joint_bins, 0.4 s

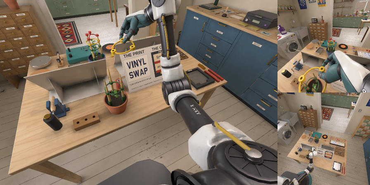R joints 60 23 96 58 -106 37, 581 -225 428, -4 63 -77, 100 6 0, 8, tips 16 30 124, 15 64 125, 7 44 67, -10 42 60, -21 40 54. Torso joints 371. Base. Head -27 47. Camera 75 -41 671, 59 -31 -74, -45 -89 1

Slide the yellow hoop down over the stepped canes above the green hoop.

134 97 93 129 125 79 0 128 128 128 128 128 128 128 128 128 128 128 128 128 128 128 128 128 128 128 128 128
